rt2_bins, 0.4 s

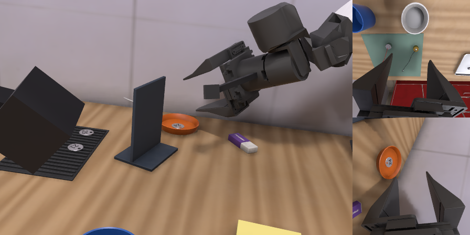R 393 -276 878, 80 -40 -44, 48 1 88, 60. L 398 293 929, -1 -3 -100, 3 100 -3, 75. Camera 236 380 1097, 26 -89 -37, -95 -31 9

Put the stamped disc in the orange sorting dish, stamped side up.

0 123 133 167 138 94 132 1 128 128 128 128 128 128 0
